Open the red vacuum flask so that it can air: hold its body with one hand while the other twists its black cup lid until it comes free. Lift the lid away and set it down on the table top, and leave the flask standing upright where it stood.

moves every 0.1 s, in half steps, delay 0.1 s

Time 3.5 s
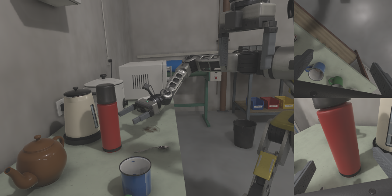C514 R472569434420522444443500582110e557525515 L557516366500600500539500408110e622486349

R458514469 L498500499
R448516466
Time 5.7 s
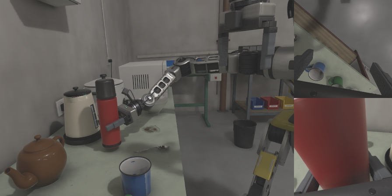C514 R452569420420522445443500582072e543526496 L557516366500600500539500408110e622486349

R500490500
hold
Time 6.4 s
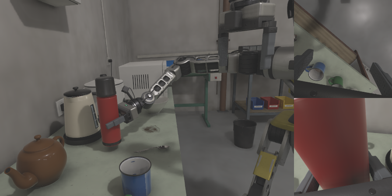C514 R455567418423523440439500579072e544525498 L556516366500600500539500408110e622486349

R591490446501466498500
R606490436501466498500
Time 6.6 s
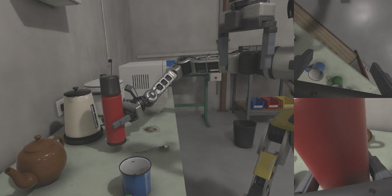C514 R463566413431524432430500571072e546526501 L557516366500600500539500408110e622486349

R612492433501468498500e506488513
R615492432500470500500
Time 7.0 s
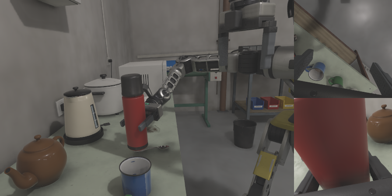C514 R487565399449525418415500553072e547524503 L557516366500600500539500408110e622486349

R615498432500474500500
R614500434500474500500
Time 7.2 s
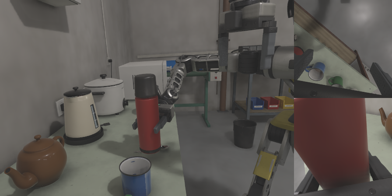C514 R500565392457525413411500545072e546523501 L557516366500600500539500408110e622486349

R613500436500476500500e482488467 Le502500501
R613500436498476499500e479488456
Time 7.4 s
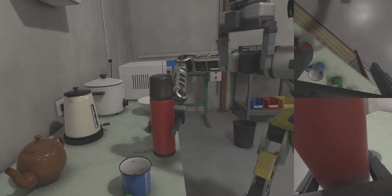C514 R512565384465525410407500536072e544522498 L557516366500600500539500408110e622486349

R613500436498476499500
R615502437500474500500
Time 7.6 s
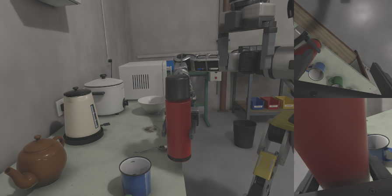C514 R524566377474524407404500527072e541522492 L557516366500600500539500408110e622486350

R612500437500474500500
R604500442497476501500
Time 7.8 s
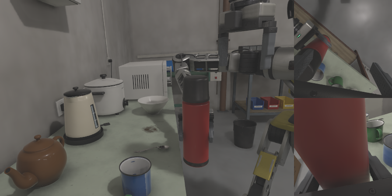C514 R537566370483524405402500518072e538521485 L557516366500600500539500408110e622486350

R593500450497478501500
R573500461498482499500
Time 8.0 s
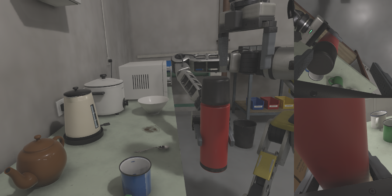C514 R545566365489523403401500511072e537522482 L557516366500600500539500408110e622486350

R547498474498486499500e494498462
R523498488e498498480
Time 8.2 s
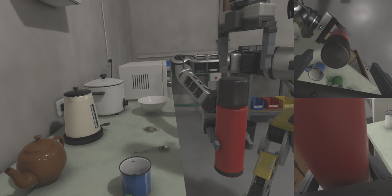C514 R555566360497523403400500503072e536522474 L557516366500600500539500408110e622486350

hold
hold
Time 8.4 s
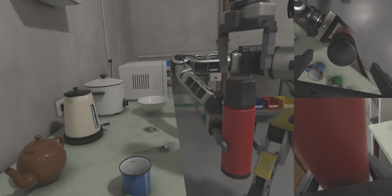C514 R557566359499522403400500501072e536522473 L557516366500600500539500408110e622486349

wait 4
R499500502
hold
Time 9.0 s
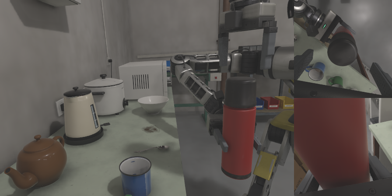C514 R557566359499522403400500501072e536522474 L557516366500600500539500408110e622486349

hold
hold
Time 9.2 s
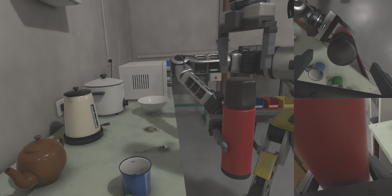C514 R557566359499522403400500501072e536522474 L557516366500600500539500408110e622486349

L500516500
L499536502
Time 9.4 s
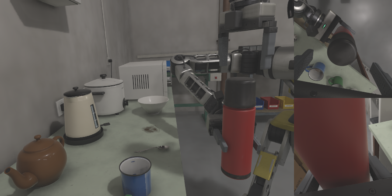C514 R557566359499522403400500501072e536522474 L557517366500600500539500408110e622487349

L499554502
L500562500
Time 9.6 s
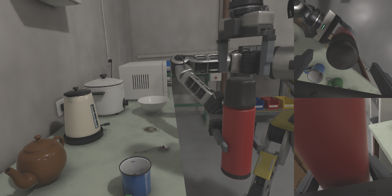C514 R557566359499522403400501501072e536522474 L556523366500600500539500408110e622489346

L502554501
L502542501
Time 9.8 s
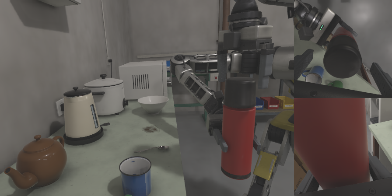C514 R557566359499522403400500501072e536522474 L556529366500600500539500408110e622492343

L500532500
L500524500
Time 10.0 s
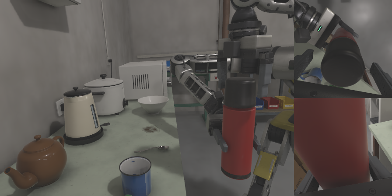C514 R557566359499522403400500501072e536522474 L556533367500600500539500408110e622494341

L500512500
hold
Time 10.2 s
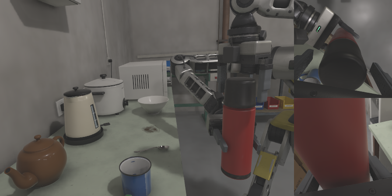C514 R557566359499522403400500501072e536522474 L556534366500600500539500408110e622494341

hold
L502500501500500500460
L502500501500500500460
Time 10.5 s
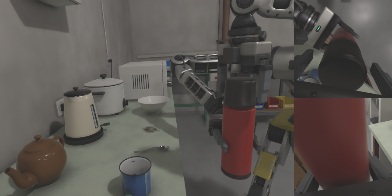C514 R557566359499522403400500501072e536522474 L556534366500600500539500408110e622494341

L500500500500500500460
R500498500 L500500500500500500460
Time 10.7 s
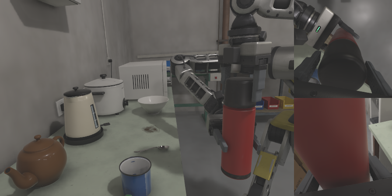C514 R557566359499522403400500501072e536522474 L557534367500600500539500408073e622494341

L500500500500500500490
L500500500500500500490
L500500500500500500490
hold
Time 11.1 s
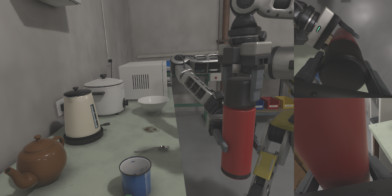C514 R557566359499522403400501501072e536522474 L556534366500600500539500408073e622494341

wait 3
L500500500499490502500
L500500500499476502500
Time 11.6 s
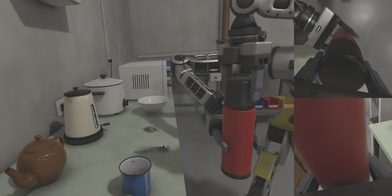C514 R557566359500522402400501500072e536522474 L557534367500600500541500409073e622494341

L497500501499454502500
L497500501499430502500
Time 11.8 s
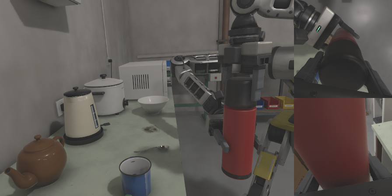C514 R557566359503522403400501497072e536523475 L557534367501600500551500414073e622494341

R494498499501514503500 L498500499499408502500
R494498499501516503500 L498498499499394502500
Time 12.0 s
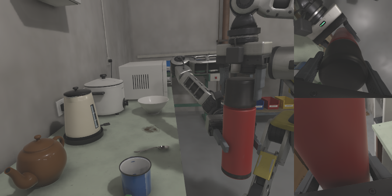C514 R557566359502522402400501498072e536523475 L557534367500600500568500427073e622494341

R496498500502518501500 L498498499500392500500
R497498501500518500500 L500500500500396500500e506484506
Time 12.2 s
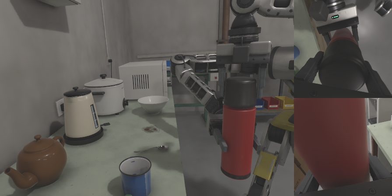C514 R556566359494522403400500507072e535521472 L557534366501600500595499470073e623492342

R496500500500520500500 L500500500499396502500
R496498500499522502500 L500498500499396502500
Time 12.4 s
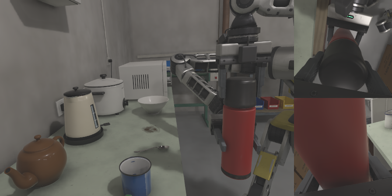C514 R556566359487522403401500514072e535521470 L557534366501600500600499508073e623490342

R495498501502522501500 L499500502501398503500
R495498501502522501500 L499500502501398503500
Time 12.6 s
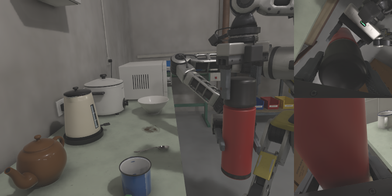C514 R555566359480522404402500520072e535521468 L557534367501600500593499537073e623490343

R495498501500522500500 L498500499499396502500
R496498502500522500500 L498500499500396500500
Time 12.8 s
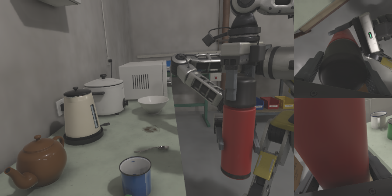C514 R554566359470522407405500530072e535521464 L557534367501600500565500576073e624488343

R496498502500522500500 L498498499499398502500e507482508
R496498502500524500500 L500498500499398502500
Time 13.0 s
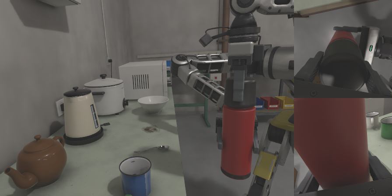C514 R554566360463522410408500538072e535522460 L557534366501600500532499595073e624486344

R496498502500524500500 L500498500499396502500
R496498502500522500500e505506464 L498500499499396502500
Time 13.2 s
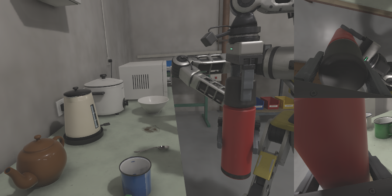C514 R553566360455523414412500547072e535523456 L557534367501600501493499600073e625485345

R496498502500522500500 L498500499499398502500
R496498502500522500500 L498498499499398502500
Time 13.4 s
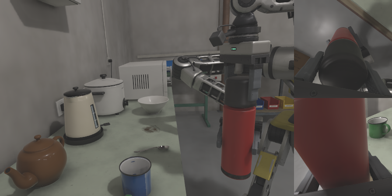C514 R553566360448523418416500554072e535524452 L557534367501600501456500590073e625484346

R496498502500522500500 L500498500497396501500e507478516
R495498504500524500500 L499498502497396501500
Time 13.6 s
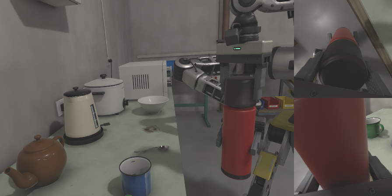C514 R552566360441523422420500561072e536525448 L557534366501600501425500566073e626481348

R497498505500524500500 L499500502499398502500
R495500504500522500500 L498500499499398502500
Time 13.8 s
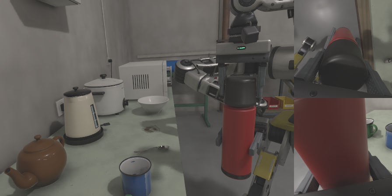C514 R552566361434523428426500568072e537527444 L557534367501600501406501533073e626480349

R496498502500522500500 L498498499499396502500
R497498505500524500500 L500498500499396502500
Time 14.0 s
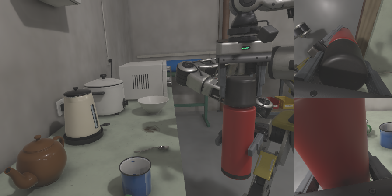C514 R551566361428522434432500573072e538529441 L556534367501600501400501494073e627478351

R498498503500522500500 L500500500499398502500e505482524
R498498503500520500500 L500498500499398502500
